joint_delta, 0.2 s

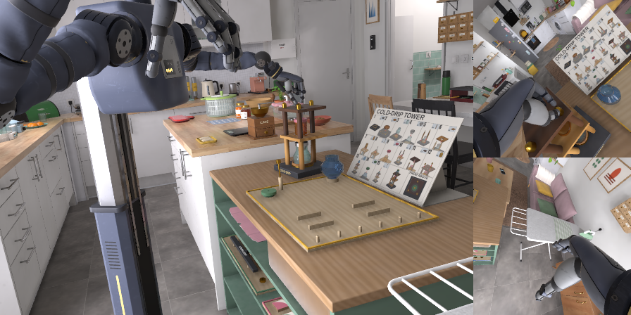R joints -18 69 60 116 81 -98 8, 374 -500 499, 0 0 -100, 100 0 0, 96, tips 15 -12 123, 21 106 124, 4 106 125, -13 107 122, -28 104 102. L joints 110 115 -116 109 63 -41 23, 399 602 322, 16 6 -99, -93 -31 -17, 1, tips 15 -36 125, 16 -58 126, 7 -44 74, -10 -40 66, -22 -39 59. Torso joints 875. Base. Camera 564 -992 496, -27 93 -24, 96 25 -9

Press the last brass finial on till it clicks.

L500500500500500500500499t500495500i501506500m500500500r500500500l500500500 B500500500
